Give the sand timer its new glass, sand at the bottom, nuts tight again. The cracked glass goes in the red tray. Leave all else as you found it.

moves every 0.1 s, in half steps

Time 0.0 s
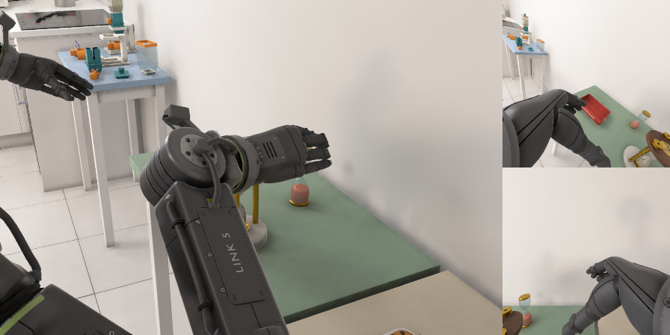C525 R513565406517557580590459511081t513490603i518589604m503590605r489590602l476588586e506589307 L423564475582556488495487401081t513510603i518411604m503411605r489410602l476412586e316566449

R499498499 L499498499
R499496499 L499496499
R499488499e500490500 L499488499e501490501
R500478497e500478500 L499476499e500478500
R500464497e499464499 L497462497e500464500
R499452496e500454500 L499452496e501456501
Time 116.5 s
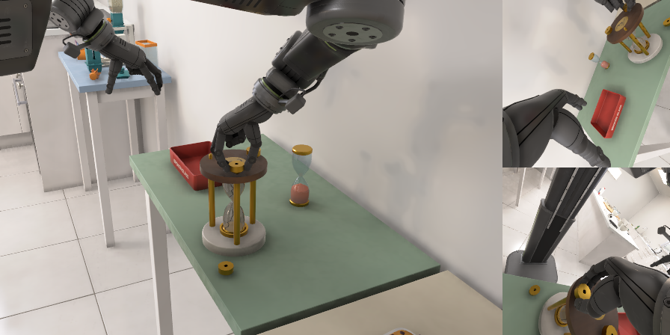C525 R497585444500600500400500503020t512524604i520556605m506556605r492536547l482535543e527508381 L441572508497595531401500490081t513511603i520411604m505411605r492466556l482468550e349510513

hold
hold
hold
R499492499500510500500t502516495i499493498
R500484497500522500500
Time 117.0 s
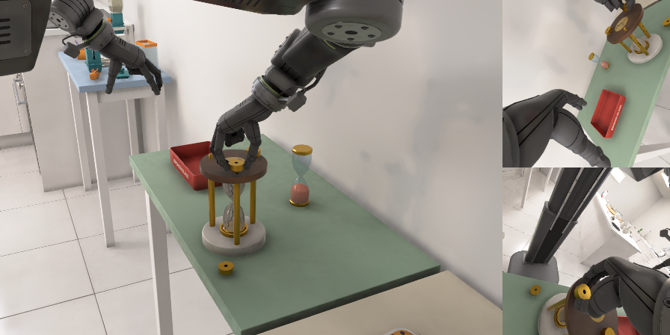C525 R497585444500600500400500501020t512524604i520556605m506556605r492536547l482535543e527508381 L440572507497595531401500490081t513511603i520411604m505411605r492466556l482468550e349510513

R500482494500536500500
R503486492501544499500
R506492489500548500500e507484455
R509494486500550500500
R512492483500550500500
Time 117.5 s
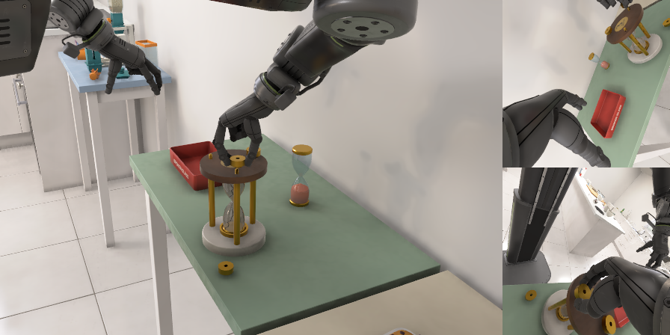C525 R498582443500600500405500531020t513524604i520556605m506556605r492536547l482535543e529506373 L440572507497595531401500490081t513511603i520411604m505411605r492466556l482468550e349510513

R512492480500550500500
R515492478501550501500
R515494475501550501500
R515494472500550500500
R516492471500550500500e496480449
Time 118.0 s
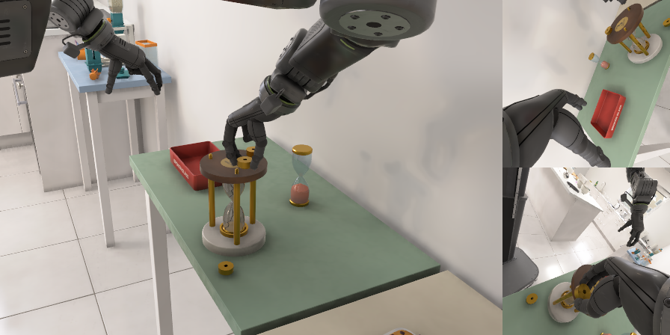C525 R501581439500600500422500562020t513524604i520556605m506556605r492536547l482535543e529503361 L440572507497595531401500490081t513511603i520411604m505411605r492466556l482468550e349510513

R515492469500550500500
R515492472501550499500
R512496472500550500500t502517495i499492498m499492497
R511500473500550500500
R510510476500550500500
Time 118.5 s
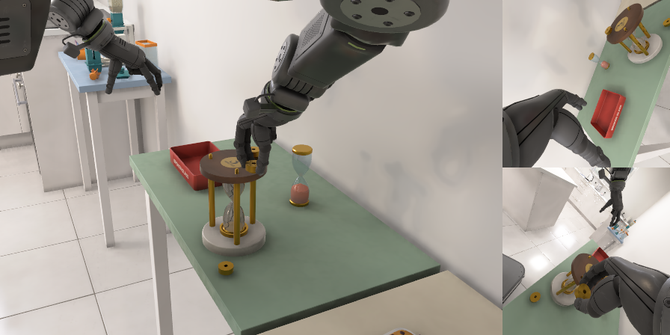C525 R504580433500600500449500586019t513524604i520556605m505556605r492536547l482535543e527499351 L440572507497595531401500490081t513511603i520411604m505411605r492466556l482468550e349510513

R510524482500550500500
R512546492500552500500
R513570499500552500500
R515596505501552499500
R517618506501550499500
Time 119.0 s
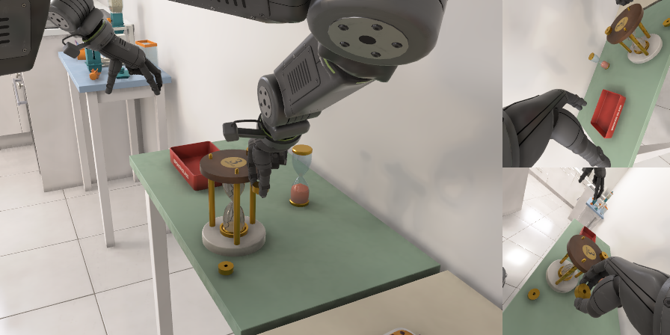C525 R507591432500600499483501599019t513524604i520556605m505556605r492536547l482535543e526506348 L440572507497595531401500490081t513511603i520411604m505411605r492466556l482468550e349510513

R515632505501550499500
R514640503501550499500
R508636500501548499500
R504624499501544499500
R501594499501532499500
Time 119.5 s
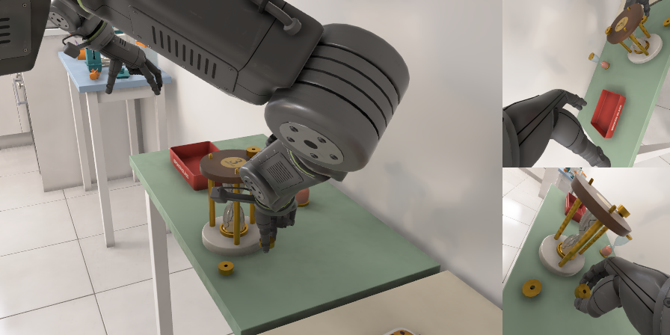C525 R510618432500600500516500599019t513524604i520556605m505556605r492536547l482535543e518529351 L441572507497595531401500490081t513511603i520411604m505411605r492466556l482468550e349510513

R500562497
hold
R499512499
R500502500500502500500
hold
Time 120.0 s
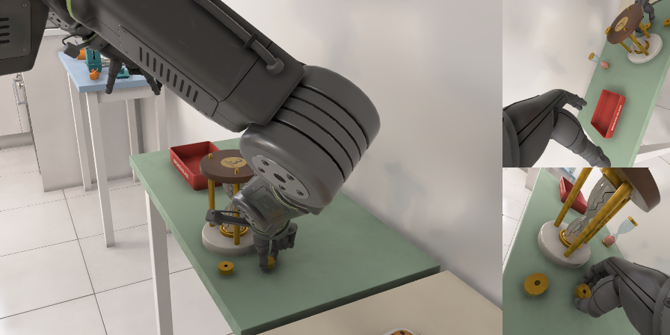C525 R510626432500600500524500597019t513524604i520556605m505556605r492536547l482535543e515536352 L440572507497595531401500490081t513511603i520411604m505411605r492466556l482468550e349510513

R499500499
hold
Rt500508498i499496499m500496498
Rt500501500i500499500m500499500
Rt500499500i500501500m500501500
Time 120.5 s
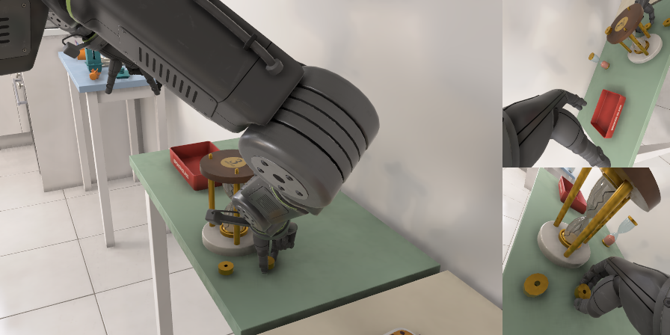C525 R510626432500600500525500597021t513523604i520557605m505556605r492536547l482535543e515536352 L440572507497595531401500490081t513511603i520411604m505411605r492466556l482468550e349510513

Rt500499500i500502500m500502500
R499488499t500499500i500503500m500503500e508490503
R499468499t500498500i500503500m500503500
R503440503t500491500i500508500m500508500r500500502l500500502
R504412510t500489500i500509500m500509500r500499503l500499503
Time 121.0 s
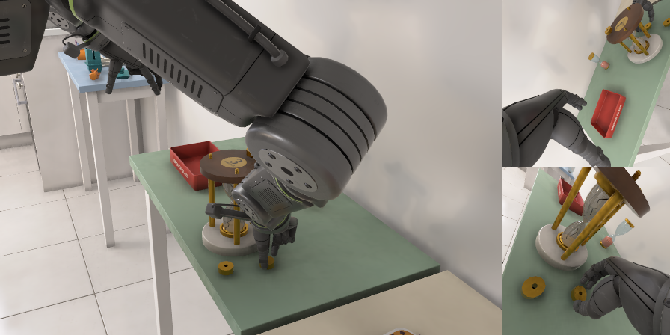C525 R510622433500600500525500597030t513519604i520562605m505561605r492536547l482535543e516533351 L441572507497595531401500490081t513511603i520411604m505411605r492466556l482468550e349510513

R509390521500504500500r500498506l500498505
R513378531500506500500r500499503
R515374541500512500500l500500502
R513376548500518500500r500500502l501500501e524456519
R500382558500528500500l501500501e520472536
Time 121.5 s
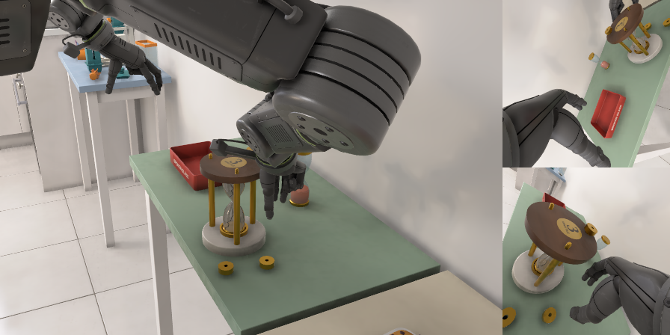C525 R513598439500600500531500595045t513510604i520568605m505568605r492534552l482533548e522523350 L441572507497595531401500490081t513511603i520411604m505411605r492466556l482468550e349510513

R484394570500536500500e517490561
R465412583500542500500r500500502l500500501
R452434592500544500500l500500501
R448460588500542500500
R456484572500534500500
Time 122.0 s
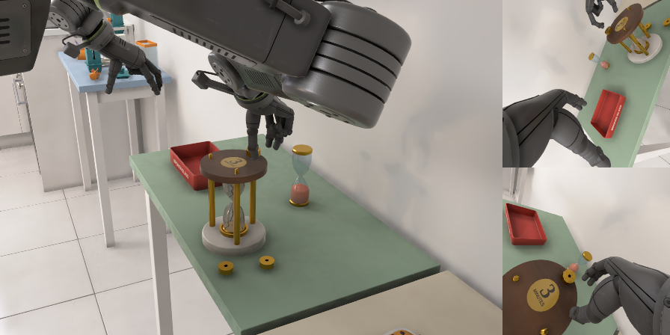C525 R507581456500600500556501583046t513510604i520569605m505568605r492534555l482533550e523525367 L440572507497595531401500490081t513511603i520411604m505411605r492466556l482468550e349510513

R471496547501524499500
R484502524
R493500507501506499500
hold
hold
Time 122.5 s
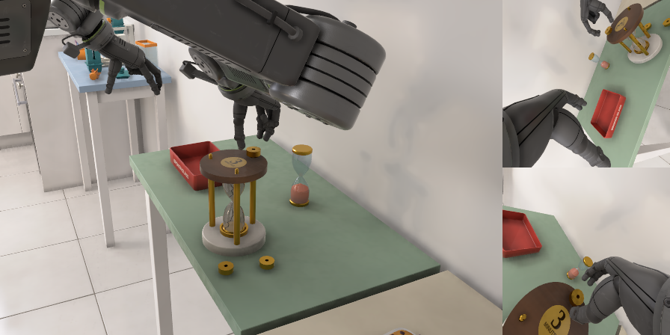C525 R503581463500600500565500576046t513510604i520569605m505568605r492534555l482533550e521529376 L440572507497595531401500490081t513511603i520411604m505411605r492466556l482468550e349510513

R500500497
hold
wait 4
R502498496
hold
R500498497
